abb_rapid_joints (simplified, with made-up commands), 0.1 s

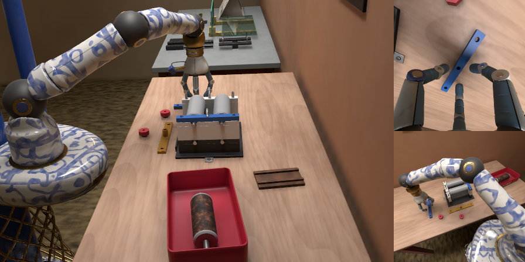R joints -35 60 56 68 -48 75 -22, 330 515 44, 0 0 -100, -34 94 0, 46, tips 0 -31 147, 27 15 147, -27 15 146. Torso joints 467. Base. Camera 934 -811 627, -38 81 -44, 92 39 -6
MoveAbsJ [-35.0,60.2,56.1,68.0,-48.4,75.0,-22.0], v10, fine, tool0;
g_MoveTo 46.3;
Set_thumb [0.0,-31.2,146.8];
Set_index [27.1,15.4,146.6];
Set_middle [-27.0,15.4,146.4];
Set_torso [467.4];
Set_base [0.0,0.0,0.0];

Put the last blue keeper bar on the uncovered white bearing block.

MoveAbsJ [-34.7,60.2,55.9,68.6,-48.5,74.3,-21.6], v30, fine, tool0;
g_MoveTo 46.2;
Set_thumb [0.0,-31.6,146.9];
Set_index [27.9,15.9,146.6];
Set_middle [-26.9,15.3,146.5];
